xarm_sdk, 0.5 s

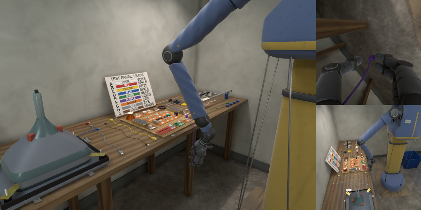R 42 -582 480, 3 -42 -91, 48 80 -36, 34, tips 0 -29 176, 15 27 178, -15 28 177. Base. Camera 960 194 1232, -59 -75 -29, -78 62 0
arm.set_servo_cartesian([42.1, -581.6, 480.2, -158.4, 13.0, 154.2])
arm.set_gripper_position(189)
arm.move_thumb(0.0, -28.9, 175.7)
arm.move_index(15.2, 27.1, 177.6)
arm.move_middle(-15.2, 27.9, 177.4)
base.move(0.0, 0.0, 0.0)

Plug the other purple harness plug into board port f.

arm.set_servo_cartesian([50.0, -581.6, 472.3, -158.8, 13.6, 153.9])
arm.set_gripper_position(200)
arm.move_thumb(0.0, -29.0, 176.7)
arm.move_index(15.2, 27.3, 178.1)
arm.move_middle(-15.2, 26.9, 178.4)
base.move(0.1, -0.1, 0.0)
